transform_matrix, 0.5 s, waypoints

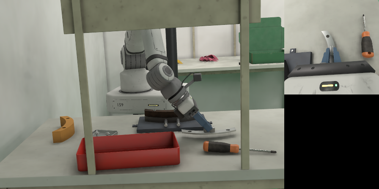R 553 402 890, -16 63 -76, 97 24 -1, 11. Camera 1737 568 1255, -93 -30 -21, -29 95 -6
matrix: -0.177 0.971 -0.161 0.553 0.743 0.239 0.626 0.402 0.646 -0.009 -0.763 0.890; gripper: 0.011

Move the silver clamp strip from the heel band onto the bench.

matrix: -0.176 0.971 -0.160 0.553 0.742 0.238 0.627 0.402 0.647 -0.008 -0.763 0.873; gripper: 0.000
